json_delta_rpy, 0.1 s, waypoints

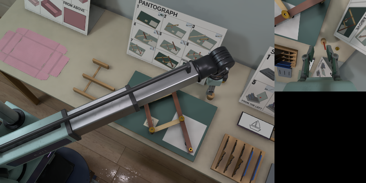R 601 681 150, 0 0 -100, -38 92 -1, 40. Base. Camera 617 131 1239, -23 33 -92, 87 48 -5

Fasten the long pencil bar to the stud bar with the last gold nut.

{"arm": {"position": {"x": 20.3, "y": 58.8, "z": 0.0}, "rotation": {"roll": 0.3, "pitch": 0.4, "yaw": 34.0}}, "base": {"forward": 0.3, "left": 0.2, "turn_left": 0.0}}
